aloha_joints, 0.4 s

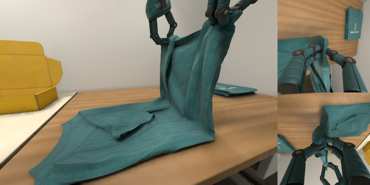R joints 98 70 -28 127 97 -109 -29, 430 -178 277, 36 11 -93, -32 95 -1, 0, tips 0 -8 142, 12 10 144, -12 8 144. L joints 119 26 -52 62 -101 84 -14, 626 -109 277, 32 -39 -87, 18 -87 46, 3, tips 0 11 143, 12 -10 144, -12 -9 144. Torso joints 406. Base. Head 0 15. Camera 192 0 183, 97 0 -26, 0 -100 0
[2.081, 0.459, -0.907, 1.089, -1.757, 1.468, -0.236, 0.03, 0.000, 0.011, 0.143, 0.012, -0.010, 0.144, -0.012, -0.009, 0.144, 1.713, 1.225, -0.492, 2.221, 1.688, -1.908, -0.514, 0.00, 0.000, -0.008, 0.142, 0.012, 0.010, 0.144, -0.012, 0.008, 0.144, 0.406, 0.000, 0.000, 0.000, -0.001, 0.263]

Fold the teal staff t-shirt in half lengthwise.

[2.097, 0.426, -0.914, 1.042, -1.763, 1.453, -0.255, 0.00, 0.000, -0.013, 0.130, 0.012, 0.007, 0.136, -0.012, 0.007, 0.136, 1.684, 1.257, -0.471, 2.216, 1.691, -1.899, -0.553, 0.00, 0.000, 0.012, 0.130, 0.012, -0.007, 0.137, -0.012, -0.008, 0.136, 0.406, -0.003, 0.011, 0.000, -0.001, 0.263]
